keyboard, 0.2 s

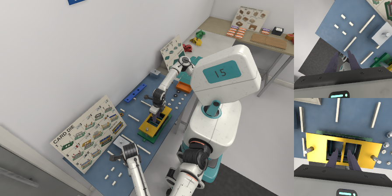R 81 922 614, 0 100 0, 55 0 83, 36. L -64 895 253, 0 100 0, -23 0 97, 38. Base. Camera 1896, 1 75 66, 100 -2 0

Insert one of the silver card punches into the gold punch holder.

R> r3
